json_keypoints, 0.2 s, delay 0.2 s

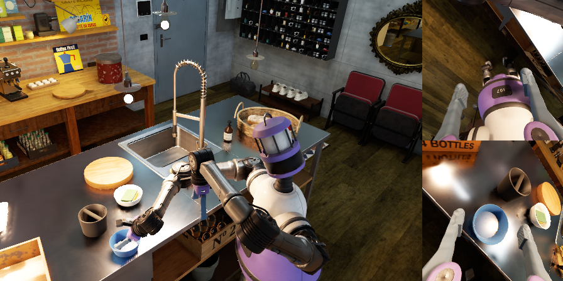R 652 -123 147, 47 -55 -69, -47 -82 33, 100. L 377 -2 341, 0 0 -100, 0 -100 0, 100. Camera 650 917 1190, -27 -82 -51, -96 28 5
{"right": {"points": [595.2, -57.5, 229.8, 680.2, -74.1, 127.2, 623.5, -172.3, 166.5]}, "left": {"points": [377.1, -2.0, 461.3, 377.3, -62.2, 341.4, 376.9, 57.8, 341.2]}}

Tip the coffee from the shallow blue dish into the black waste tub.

{"done": true}
